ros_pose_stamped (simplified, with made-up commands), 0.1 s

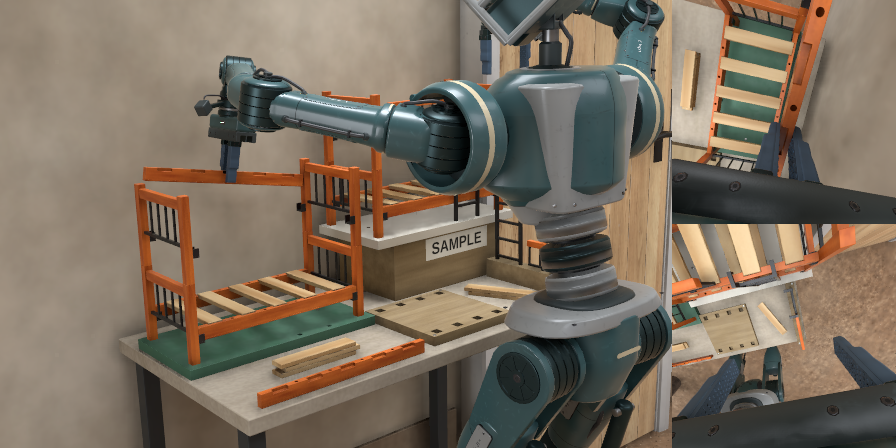R 389 -288 1281, -1 0 -100, 0 -100 0, 110. L 580 320 1098, 0 17 -99, 100 1 0, 11. Base. Camera -958 1200 1406, 78 -58 -23, -60 -80 -4
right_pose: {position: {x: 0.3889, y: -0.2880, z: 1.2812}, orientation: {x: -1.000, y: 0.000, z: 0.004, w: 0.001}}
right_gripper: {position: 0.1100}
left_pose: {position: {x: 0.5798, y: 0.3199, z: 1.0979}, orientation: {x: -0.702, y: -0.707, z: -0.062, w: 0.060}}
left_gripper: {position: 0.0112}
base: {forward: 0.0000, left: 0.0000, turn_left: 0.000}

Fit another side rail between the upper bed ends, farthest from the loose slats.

left_pose: {position: {x: 0.5792, y: 0.3208, z: 1.0830}, orientation: {x: -0.703, y: -0.707, z: -0.058, w: 0.056}}
left_gripper: {position: 0.0004}
base: {forward: 0.0000, left: -0.0001, turn_left: 0.000}
